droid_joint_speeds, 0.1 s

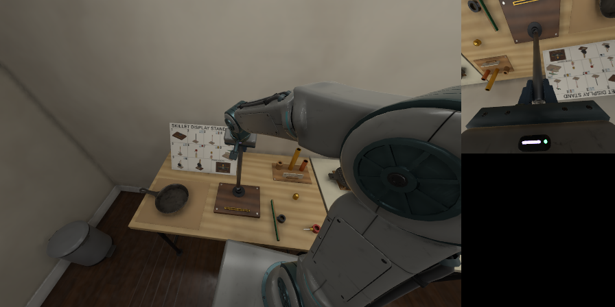R joints -20 4 17 117 -22 41 48, 460 226 353, 40 1 -92, -3 100 0, 21. Torso joints 582. Base. Camera 3 168 792, 68 15 -71, 22 -98 0

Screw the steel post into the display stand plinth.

[-0.01, 0.07, -0.01, 0.08, -0.09, -0.13, 0.09, 1.00, 0.000, 0.000, 0.000, 0.00]
